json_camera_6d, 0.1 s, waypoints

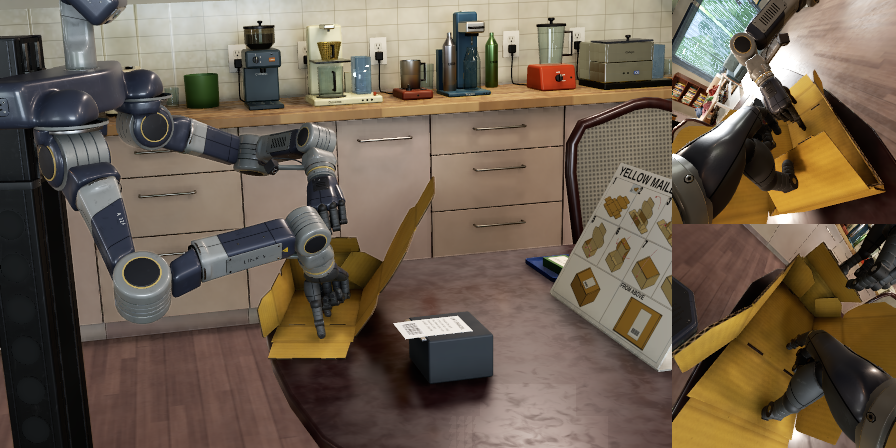R -21 186 1769, 15 96 23, 10 -24 97, 70, tips 15 -11 123, 15 104 124, 6 44 74, -10 40 66, -21 39 60. L -23 41 1893, 17 98 12, 1 -13 99, 27, tips 15 -17 106, 16 -76 107, 6 -43 75, -10 -40 66, -21 -39 60. Base. Camera 1368, -4 -97 -24
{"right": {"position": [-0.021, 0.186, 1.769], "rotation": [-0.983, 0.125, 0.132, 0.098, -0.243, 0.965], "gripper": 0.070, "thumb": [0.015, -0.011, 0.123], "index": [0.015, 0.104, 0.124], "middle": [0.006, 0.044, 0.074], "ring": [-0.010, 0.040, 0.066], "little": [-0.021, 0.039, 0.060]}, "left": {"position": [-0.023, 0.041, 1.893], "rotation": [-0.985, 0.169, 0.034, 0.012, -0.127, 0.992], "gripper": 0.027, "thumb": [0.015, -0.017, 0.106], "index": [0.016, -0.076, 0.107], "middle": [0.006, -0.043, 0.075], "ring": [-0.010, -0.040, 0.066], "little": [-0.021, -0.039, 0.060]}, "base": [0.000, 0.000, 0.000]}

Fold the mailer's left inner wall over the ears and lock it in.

{"right": {"position": [-0.021, 0.202, 1.770], "rotation": [-0.984, 0.119, 0.129, 0.103, -0.209, 0.973], "gripper": 0.056, "thumb": [0.013, -0.008, 0.123], "index": [0.019, 0.091, 0.128], "middle": [0.006, 0.044, 0.074], "ring": [-0.010, 0.040, 0.066], "little": [-0.021, 0.039, 0.060]}, "left": {"position": [-0.014, 0.027, 1.926], "rotation": [-0.986, 0.162, 0.032, 0.013, -0.116, 0.993], "gripper": 0.027, "thumb": [0.015, -0.017, 0.106], "index": [0.016, -0.077, 0.107], "middle": [0.007, -0.043, 0.075], "ring": [-0.010, -0.040, 0.066], "little": [-0.021, -0.039, 0.059]}, "base": [0.000, 0.000, -0.001]}
